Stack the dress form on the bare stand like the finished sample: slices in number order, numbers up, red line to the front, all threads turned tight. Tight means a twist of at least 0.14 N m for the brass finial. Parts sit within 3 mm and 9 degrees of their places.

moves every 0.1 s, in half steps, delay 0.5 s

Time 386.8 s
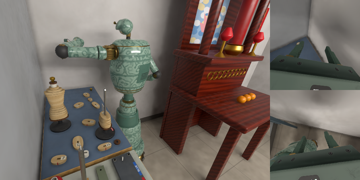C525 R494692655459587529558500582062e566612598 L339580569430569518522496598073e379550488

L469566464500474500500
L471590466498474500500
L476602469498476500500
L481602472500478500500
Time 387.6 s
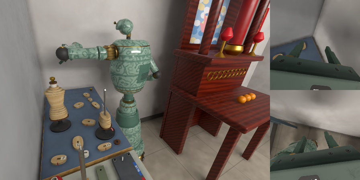C525 R494692655459587529558500582062e566612598 L333596561428569503502497600073e379557488

L487606478500482498500
L487606478500482498500
L487606480498484500500
L488602482498484500500e501544541
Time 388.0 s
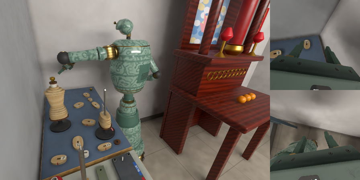C525 R494692655459587529558500582062e566612598 L328619555428569492487498599073e378565492

L491580486500486500500e502532534
L493558489500490500500
L497532495
L500512498
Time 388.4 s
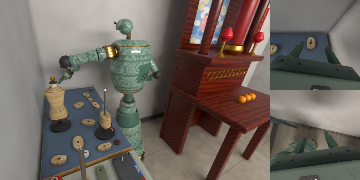C525 R494692655459587529558500582062e566612598 L325642550431569481473499596073e378575499

hold
hold
hold
hold
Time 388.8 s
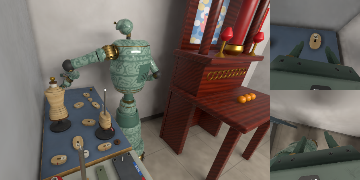C525 R494692655459587529558500582062e566612598 L323658547433569474464500593073e379581505

L500498502
L499498502
L499498502
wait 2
L481516496
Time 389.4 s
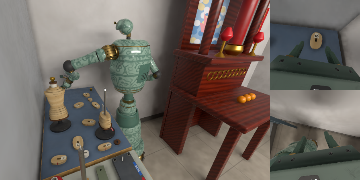C525 R494692655459587529558500582062e566612598 L323659547432569474465500594073e379581505

L459534493
L451544491500498498500
L454542488
L465534490
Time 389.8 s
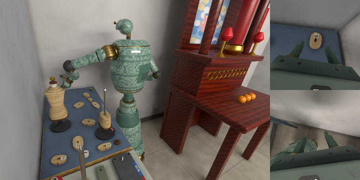C525 R494692655459587529558500582062e566612598 L322658548432569474465500594073e379581505

L477524491
L489510496
hold
L500500500
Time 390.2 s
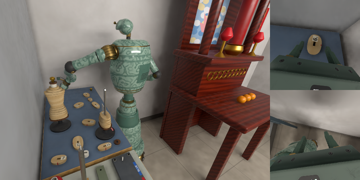C525 R494692655459587529558500582062e566612598 L313667546433570473463501593073e380585511

L500500498500500500478
hold
hold
hold
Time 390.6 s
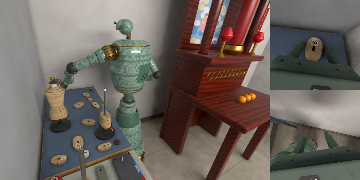C525 R494692655459587529558500582062e566612598 L310670545433570474464500593073e380587514

hold
L502498500500500502496
L502492500
L500468502500504500500
L500440502500508500500e486460464
L506428507502520500500
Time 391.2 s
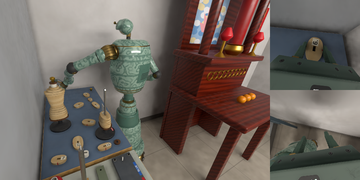C525 R494692655459587529558500582062e566612598 L309670545433570474464501593054e380587514

L513428513500530498500
L521428520500536500500
L526434523500538500500
L530440524500540500500
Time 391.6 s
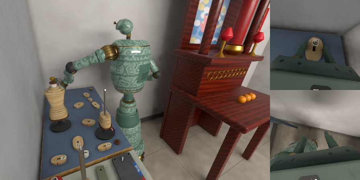C525 R494692655459587529558500582062e566612598 L310663545432569476467500594054e379583509

L533442525502538500500
L535444527502538500500e510462455
L537446528500540500500
L539448528500540500500
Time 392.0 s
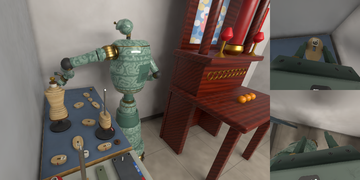C525 R494692655459587529558500582062e566612598 L314649549429570494491500600054e379573496

L541450527500538500500
L541452527500538500500
L542454529500538500500
L544454531502540500500
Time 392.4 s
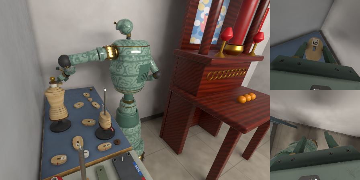C525 R494692655459587529558500582062e566612598 L322637554430570514520500598054e381566486

L544454531502538500500
L546456528500538500500
L548458528500538500500
L549458528502540500500
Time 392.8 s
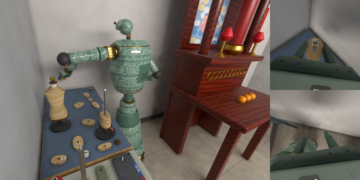C525 R494692655459587529558500582062e566612598 L331627560437570533546500589054e384561478

L549458528502540500500
L549460528500538500500
L550460529500538500500
L552460529502538500500
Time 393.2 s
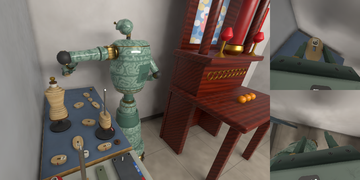C525 R494692655459587529558500582062e566612598 L341617566449570549569500572054e387557473

L553460527502538500500
L553460525500538500500
L553462525500538500500
L555462524500540500500e493482506
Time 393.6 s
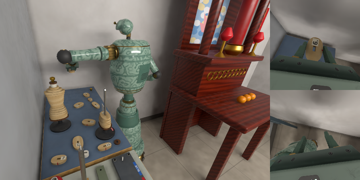C525 R494692655459587529558500582062e566612598 L352609572465570562587500549054e389555470

L555460524500540500500e491484512
L555460524500538500500
L556462522501538498500
L556460522501538498500
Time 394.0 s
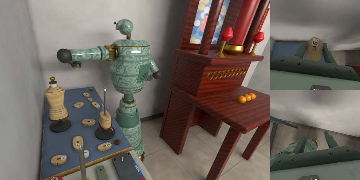C525 R494692655459587529558500582062e566612598 L363600578483570570597500523054e389553470

L556460522500538500500
L558460519500538500500
L558458519500538498500
L555458518500538500500
